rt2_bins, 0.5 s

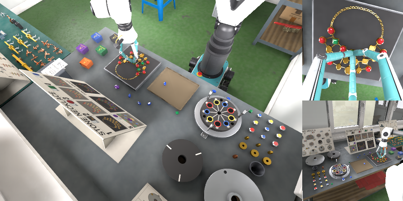R 478 -344 43, 0 0 -100, -44 -90 0, 0, tips 0 -4 199, 5 4 200, -6 4 199. Base. Camera 898 60 668, -37 -29 -88, -51 86 -7

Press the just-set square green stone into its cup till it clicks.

0 147 171 141 128 128 90 211 128 110 130 145 138 131 111 138 131 128 128 128
